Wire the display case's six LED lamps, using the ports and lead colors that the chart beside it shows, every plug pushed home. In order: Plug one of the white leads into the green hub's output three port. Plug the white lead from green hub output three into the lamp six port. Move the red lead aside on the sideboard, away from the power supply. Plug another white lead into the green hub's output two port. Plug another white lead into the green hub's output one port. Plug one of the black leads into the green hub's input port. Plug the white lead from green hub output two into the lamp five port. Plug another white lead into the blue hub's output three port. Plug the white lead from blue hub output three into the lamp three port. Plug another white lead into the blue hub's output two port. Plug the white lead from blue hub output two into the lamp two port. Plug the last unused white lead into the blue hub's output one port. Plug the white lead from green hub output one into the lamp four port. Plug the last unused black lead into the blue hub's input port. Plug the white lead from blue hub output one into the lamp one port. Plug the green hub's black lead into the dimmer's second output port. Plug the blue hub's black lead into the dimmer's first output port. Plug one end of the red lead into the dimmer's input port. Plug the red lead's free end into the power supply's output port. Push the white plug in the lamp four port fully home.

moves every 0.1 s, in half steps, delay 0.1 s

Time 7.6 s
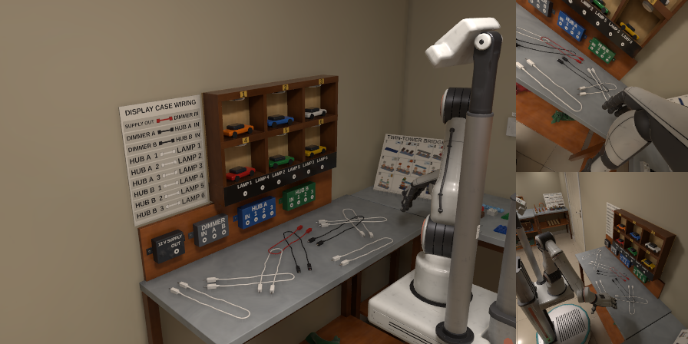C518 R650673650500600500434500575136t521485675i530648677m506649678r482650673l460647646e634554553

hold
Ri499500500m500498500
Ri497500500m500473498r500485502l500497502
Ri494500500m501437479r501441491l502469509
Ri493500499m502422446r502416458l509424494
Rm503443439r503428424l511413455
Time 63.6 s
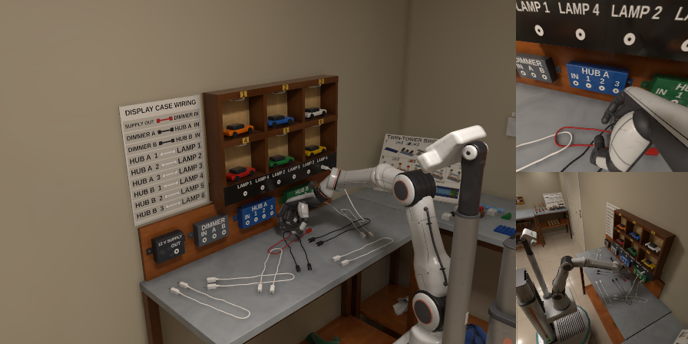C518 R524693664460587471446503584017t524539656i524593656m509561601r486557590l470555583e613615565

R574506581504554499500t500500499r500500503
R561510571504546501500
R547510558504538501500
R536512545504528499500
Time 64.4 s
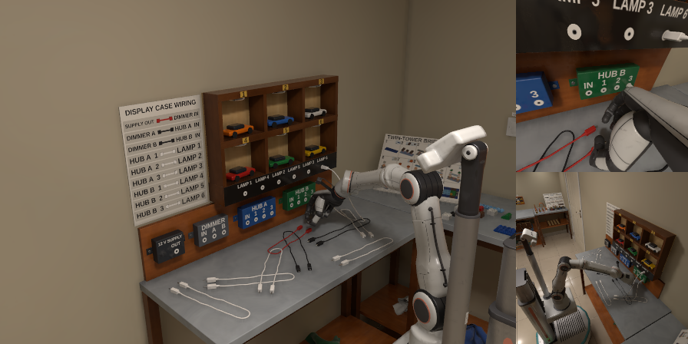C518 R542696688450586496492500600017t524539655i524594657m509561606r486557593l470556585e615614564

hold
hold
hold
R500498500
hold
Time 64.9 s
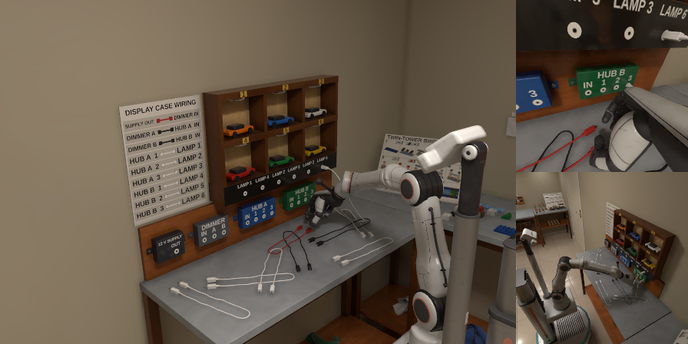C518 R542696688450587496492500600017t524539655i524594657m509561606r486557593l470556585e615614564

hold
hold
R484508500
R467518500
R461524499
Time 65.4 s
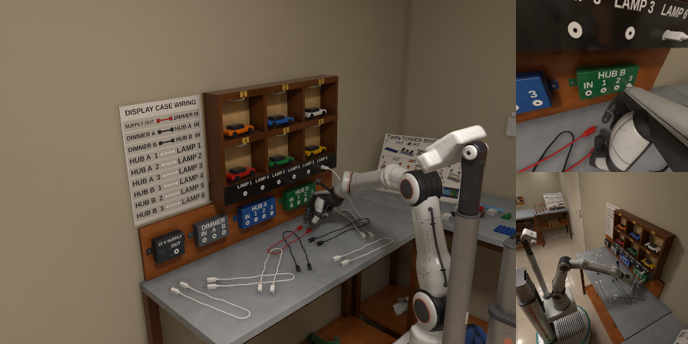C518 R540697688450587496492500600017t524539655i524594657m509561606r486557593l470556585e613615566

R465522498
R479522499
R496522499
R501514498
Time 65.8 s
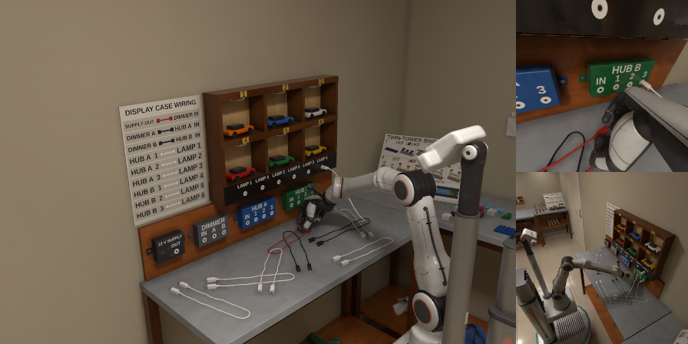C518 R534703688451587496492500600017t524539655i524594657m509561606r486557593l470556585e611616568

R501510498
hold
hold
Rt500503500i500497500
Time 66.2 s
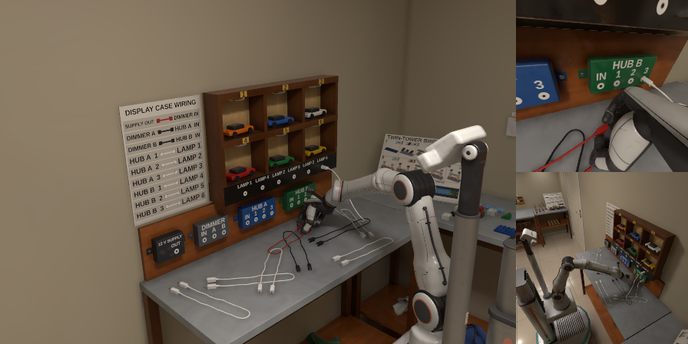C518 R534704688450587496492500600017t524539655i524594656m509561606r486557593l470556585e611617569

Rt500505500i500495500
hold
Ri501495500
Rt500502500i501495500
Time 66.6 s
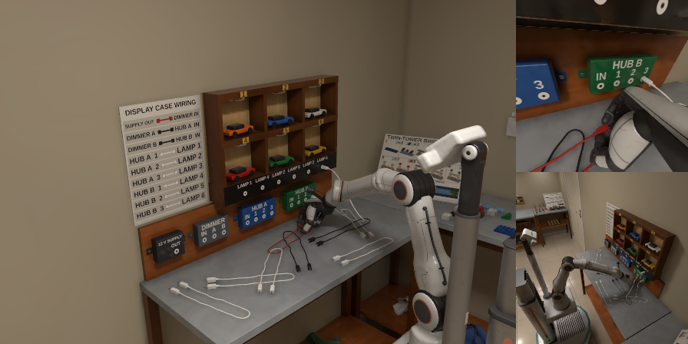C518 R534704688450587496492500600011t525543655i525590656m509561606r486557593l470556585e611617569

hold
Rt499503500i500495500
Rt499503500i500495500
Rt499504500i500495500
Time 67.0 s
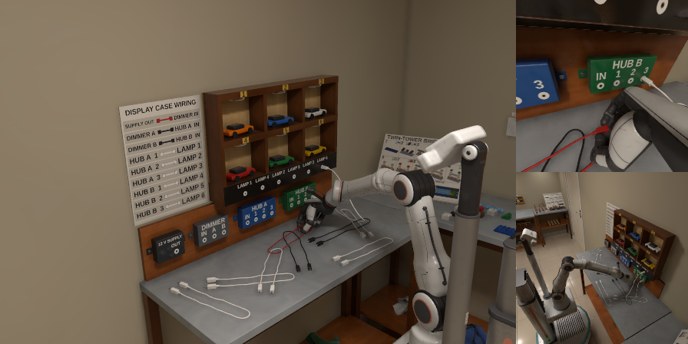C518 R534704688450587496492500600007t525545655i525585657m509561606r486557593l470556585e611617569

Rt500504500i501495500
Rt500501499i500498499m500501500
Rt500505498i501495498m500501497r500500498l500500498
Rt500508497i501492496m500499495r500500496l501500496
